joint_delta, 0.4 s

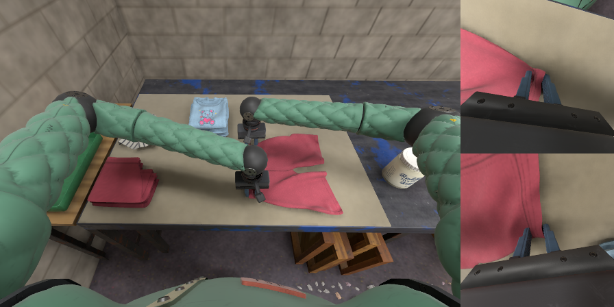R joints 69 35 -92 103 68 -84 71, 712 -93 838, 0 -7 -100, 1 100 -7, 25. L joints 73 23 -106 121 63 -76 103, 485 -80 838, 0 -7 -100, 1 100 -7, 23. Torso joints 769. Base. Head 0 52. Camera 139 0 1521, 62 0 -79, 0 -100 0

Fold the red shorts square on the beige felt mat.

R504499493499497490502486 L494499504497494512499493 B500500500
